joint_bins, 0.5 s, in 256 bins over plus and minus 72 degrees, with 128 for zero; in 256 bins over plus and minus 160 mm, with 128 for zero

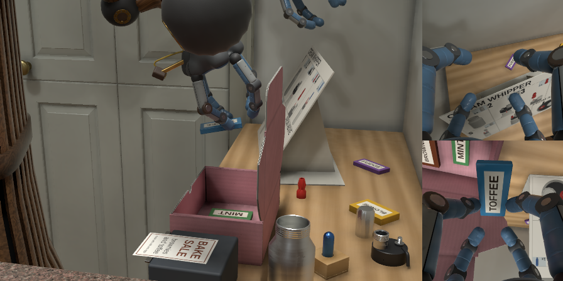R joints 54 49 -130 135 10 -101 52, 426 -85 202, 43 -7 -90, 74 60 31, 51, tips 0 -38 179, 39 1 179, 0 33 177, -33 0 177. L joints 70 31 -69 116 48 -79 120, 723 255 371, 58 -41 -71, 0 -86 50, 90, tips 0 55 179, 55 0 178, 0 -54 178, -54 0 178. Torso joints 575. Base. Camera 188 -1175 494, 15 94 -30, 99 -16 0

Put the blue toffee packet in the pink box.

147 131 115 116 128 144 139 62 128 128 128 128 128 128 128 128 128 128 128 128 128 128 128 128 128 128 128 117 128 128 128 128 128 128 128 128 128 128 128 128 128 128 128 128
